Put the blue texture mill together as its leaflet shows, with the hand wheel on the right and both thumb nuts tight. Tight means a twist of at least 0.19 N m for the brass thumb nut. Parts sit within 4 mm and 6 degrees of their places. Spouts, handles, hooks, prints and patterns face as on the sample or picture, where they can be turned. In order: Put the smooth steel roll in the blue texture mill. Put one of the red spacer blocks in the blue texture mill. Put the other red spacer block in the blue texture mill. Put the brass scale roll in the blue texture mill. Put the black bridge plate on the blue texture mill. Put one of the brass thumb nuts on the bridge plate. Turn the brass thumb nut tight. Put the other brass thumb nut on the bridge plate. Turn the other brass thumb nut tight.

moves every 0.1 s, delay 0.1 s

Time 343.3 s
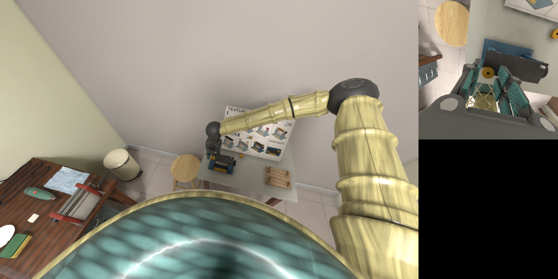C551 R504681362499600501595501467036e608565339

R517480505506498501500
R527488508511496501500
R534494511515496502500
R538500512517495502500
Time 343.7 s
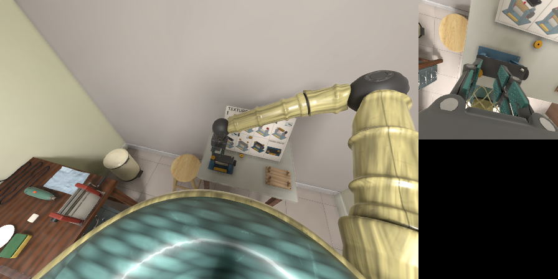C551 R515675366497599516596508473036e618558332

R542505513516494501500
R546510514512494500507
R548515514503494498500
R547518513494493496500
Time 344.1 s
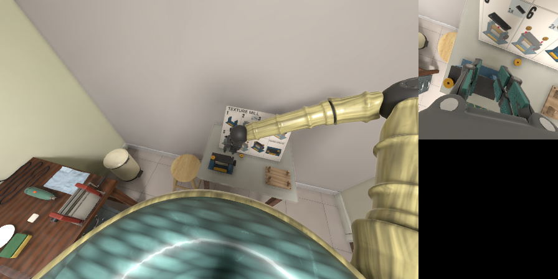C551 R534679372494595531598511483042e633558322

R540520511488494496500e507496494
R534521509485495496500e502501499
R528523507484495496500
R522525505485496497500
